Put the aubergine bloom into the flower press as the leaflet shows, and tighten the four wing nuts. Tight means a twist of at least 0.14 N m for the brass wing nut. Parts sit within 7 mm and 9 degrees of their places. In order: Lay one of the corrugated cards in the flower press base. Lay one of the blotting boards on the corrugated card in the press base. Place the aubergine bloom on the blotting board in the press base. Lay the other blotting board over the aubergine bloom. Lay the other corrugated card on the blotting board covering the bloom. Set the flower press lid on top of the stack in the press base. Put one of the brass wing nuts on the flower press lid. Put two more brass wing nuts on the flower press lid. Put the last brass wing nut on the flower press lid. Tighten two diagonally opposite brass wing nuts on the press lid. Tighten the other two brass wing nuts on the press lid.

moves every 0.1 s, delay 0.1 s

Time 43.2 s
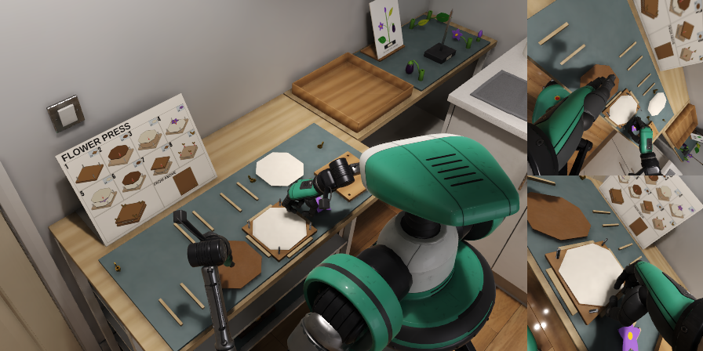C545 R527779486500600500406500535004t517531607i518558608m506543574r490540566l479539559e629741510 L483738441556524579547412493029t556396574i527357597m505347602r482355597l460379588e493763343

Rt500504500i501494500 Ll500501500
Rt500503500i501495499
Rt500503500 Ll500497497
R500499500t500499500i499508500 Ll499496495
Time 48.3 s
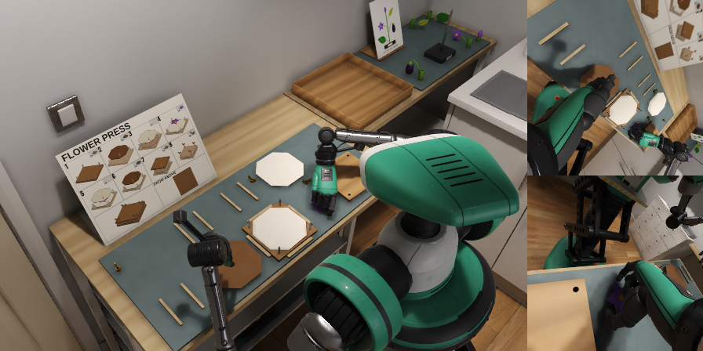C545 R551788503500600500498500400039t515510616i515584617m506544574r490540566l479539559e628737511 L483738441556524579547412493029t556396574i527357597m505347602r482355597l461379588e493763343

R500502499t500503500i500497500r500500497
R500503499t500502492i500498492m500500501r500500501l500500501
R500504500
R500503500t501500500i500501500r500500502l501500501
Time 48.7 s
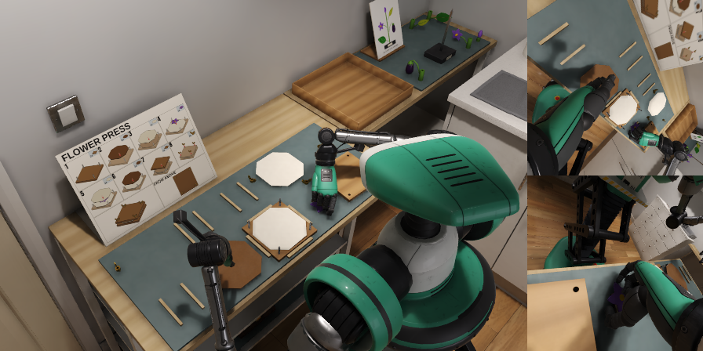C545 R551789502500600500498500400033t515513611i515580611m506544573r490540566l478539559e628738511 L483738441556524579547412493029t556396574i527357597m505347602r482355597l461379588e493763343

R500503500t500502500i500498500m500500498r500500498l501500498
R500503500t500501498i500499499m500500501r501500500l501500500
Rt500502499i501497498m500500499r500500499l500500499
Ri500499499m500500498r500500498l500500499
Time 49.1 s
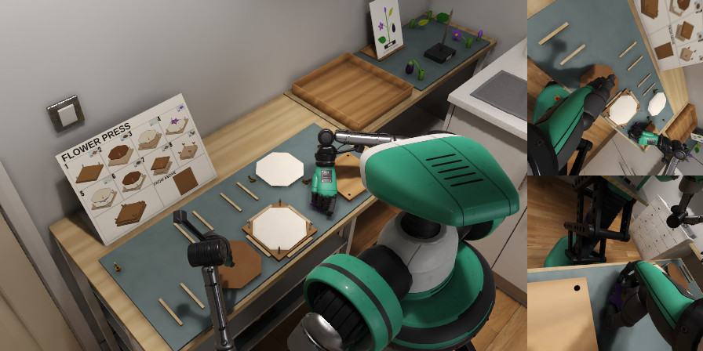C545 R551790502500600500498500400032t515514610i515579611m506544573r490540565l479539559e628738511 L483738441556524579547412493029t556396574i527357597m505347602r482355597l461379588e493763343

Rt500501500m500500497l500500498
Rm500500497r500500497l500501498 Ll500501501
Rr500501498l500501498 Ll499498497
Rt500501500m500500498r500501498
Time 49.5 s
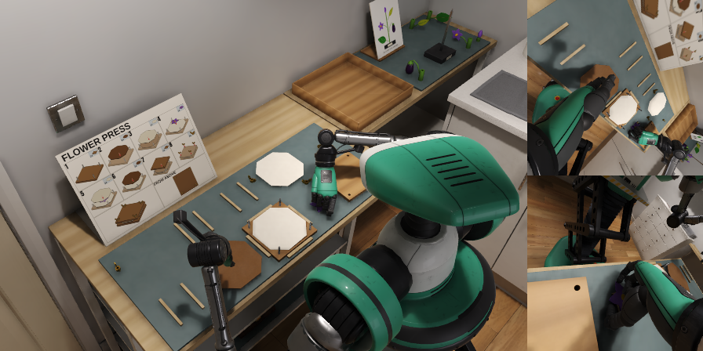C545 R551790503500600500498500400031t515515610i515578611m506544569r490541561l478540556e628738511 L483738441556524579547412493029t556396574i527357597m505347602r482355597l460380589e493763343

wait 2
Ll500498497
R500499499
hold
R500499500
hold
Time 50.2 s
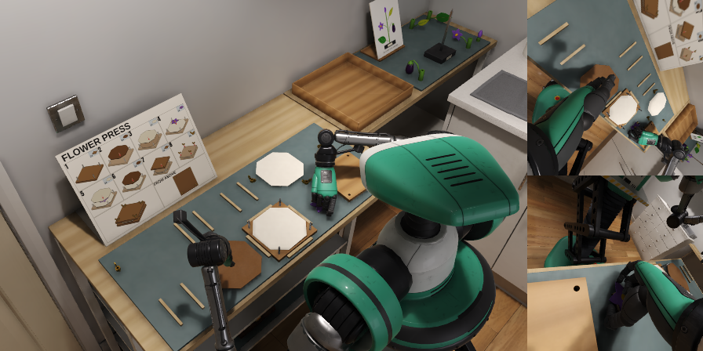C545 R551790502500600500498500400031t515515610i515578611m506544568r490541561l478540555e628738511 L483738441556524579547412493029t556396574i527357597m505347602r482355597l461380588e493763343

hold
hold
R500500500
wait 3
Rt500502500i500499499m500500499l501500499
Rr500501499
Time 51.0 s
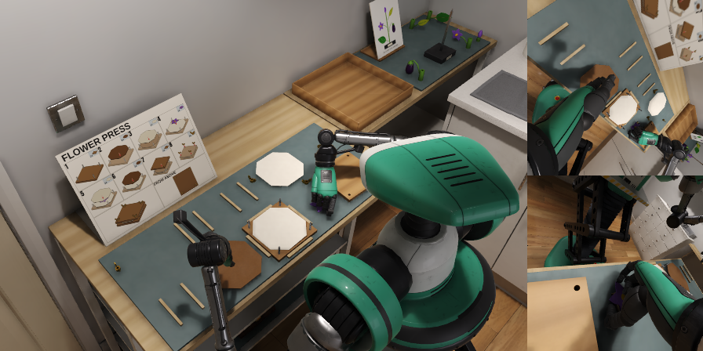C545 R551790502500600500498500400031t515515610i515578611m506544568r490541561l478540555e628738511 L483738441556524579547412493029t556396574i527357597m505347602r482355597l461380588e493763343

Rm500500499
R501500500t500501499r500500499l500500499
Rm500500499
Ri500498500
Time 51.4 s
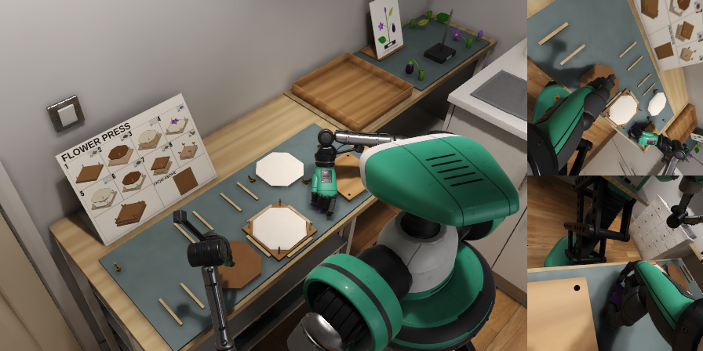C545 R551790502500600500498500400030t515516610i516578610m506544567r490542560l479540554e628738511 L483738441556524579547412493029t556396574i527357597m505347602r482355597l461379588e493763343

hold
hold
Rr499501499
R500498500
R500497500
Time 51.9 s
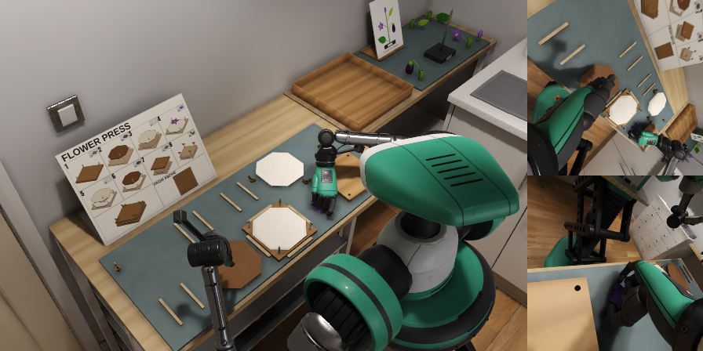C545 R551790502500600500498500400030t515516609i516577610m506544567r490542559l479540554e628738511 L483738441556524579547412493029t556396574i527357597m505347602r482355597l461379588e493763343

R500496500
R500495499
R500495500
R500496500
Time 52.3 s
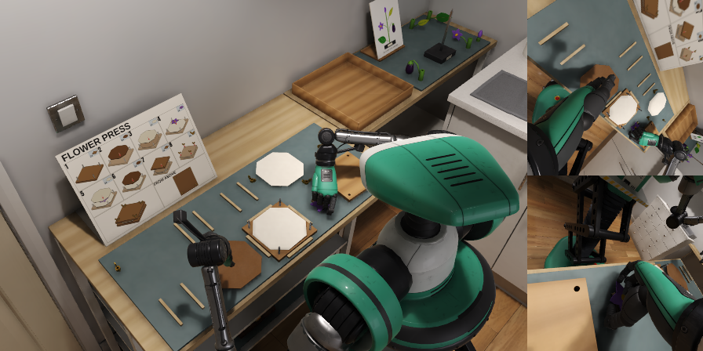C545 R551788502500600500498500400030t515516609i516577610m506544567r490542559l478540554e628738511 L483738441556524579547412493029t556396574i527357597m505347602r482355597l461379588e493763343

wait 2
R500499500
hold
Ri500499499
Ll500501500
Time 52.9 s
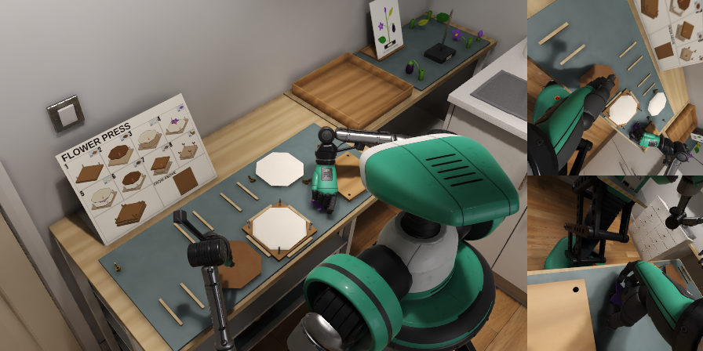C545 R551788502500600500498500400030t515516609i516577610m506544567r490542559l478540554e628738511 L483738441556524579547412493029t556396574i527357597m505347602r482355597l461379588e493763343

hold
Ll499497496
R500498500 Ll499496495
R500496500
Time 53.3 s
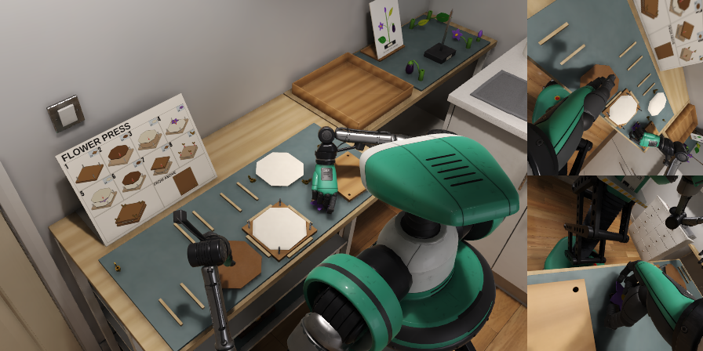C545 R551788502500600500498500400030t515516609i516577609m506544567r490542559l478540554e628738511 L483738441556524579547412493029t556396574i527357597m505347602r482355597l461380589e493763343

R500492500
R500488500e501494502
R499484498500501500500e500492503
R496483496500503500500
